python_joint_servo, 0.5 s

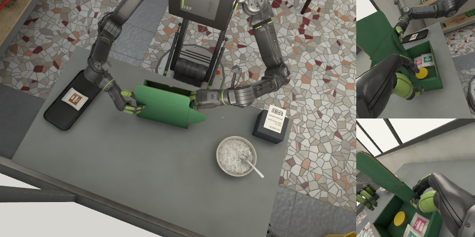R joints 51 28 -29 77 97 -65 23, 574 -74 157, -30 86 -42, 94 34 1, 2, tips 16 41 123, 23 57 124, 5 57 124, -11 43 57, -22 42 51. L joints 53 41 -32 100 96 -84 -22, 462 136 135, -12 -25 -96, -35 92 -19, 34, tips 15 -23 124, 24 -71 125, 6 -72 125, -10 -41 66, -21 -39 60. Torso joints 330. Base. Camera 893 154 1134, -30 -7 -95, -34 94 4
right.servo_j([0.889, 0.491, -0.501, 1.341, 1.696, -1.137, 0.397])
right.gripper.move(0.002)
right.move_thumb(0.016, 0.041, 0.123)
right.move_index(0.023, 0.057, 0.124)
right.move_middle(0.005, 0.057, 0.124)
right.move_ring(-0.011, 0.043, 0.057)
right.move_little(-0.022, 0.042, 0.051)
left.servo_j([0.921, 0.718, -0.561, 1.737, 1.680, -1.460, -0.386])
left.gripper.move(0.034)
left.move_thumb(0.015, -0.023, 0.124)
left.move_index(0.024, -0.071, 0.125)
left.move_middle(0.006, -0.072, 0.125)
left.move_ring(-0.010, -0.041, 0.066)
left.move_little(-0.021, -0.039, 0.060)
torso.move(0.330)
base.move(0.000, 0.000, 0.000)

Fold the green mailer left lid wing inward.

right.servo_j([0.888, 0.491, -0.503, 1.339, 1.695, -1.140, 0.397])
right.gripper.move(0.001)
right.move_thumb(0.017, 0.066, 0.110)
right.move_index(0.022, 0.045, 0.119)
right.move_middle(0.005, 0.044, 0.118)
right.move_ring(-0.011, 0.044, 0.056)
right.move_little(-0.021, 0.042, 0.051)
left.servo_j([0.795, 0.814, -0.436, 1.789, 1.727, -1.308, -0.135])
left.move_thumb(0.015, -0.022, 0.124)
left.move_index(0.023, -0.072, 0.125)
left.move_ring(-0.010, -0.040, 0.066)
